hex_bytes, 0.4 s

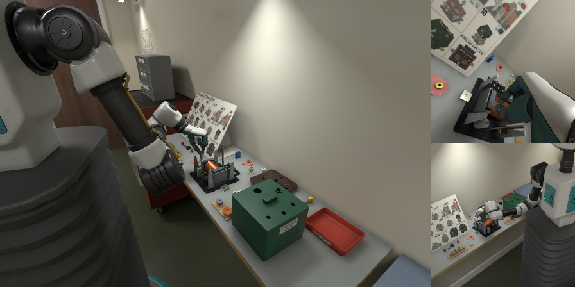R -74 414 764, 15 98 -12, 91 -8 41, 0, tips 15 40 124, 17 53 126, 6 45 63, -10 42 56, -22 42 51. Base. Camera 1333, -1 44 90, 100 3 0

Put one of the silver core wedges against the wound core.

7DD7FF8168027ED80EFFF800800800800800800800800800800800800800800800800800800
